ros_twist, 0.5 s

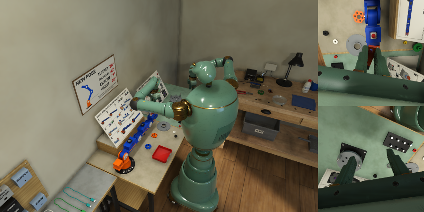R 436 -240 248, 1 1 -100, -89 45 0, 65. L 441 188 266, -6 15 -99, 97 23 -3, 14. Base. Camera -744 947 1354, 65 -45 -62, -57 -82 -1

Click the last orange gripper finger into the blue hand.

right_twist: {linear: {x: 0.000, y: 0.000, z: 0.000}, angular: {x: 0.00, y: 0.00, z: 0.00}}
right_gripper: {position: 0.065}
left_twist: {linear: {x: 0.016, y: -0.054, z: -0.162}, angular: {x: 0.06, y: -0.02, z: 0.47}}
left_gripper: {position: 0.000}
cmd_vel: {linear: {x: 0.000, y: 0.000}, angular: {z: 0.000}}
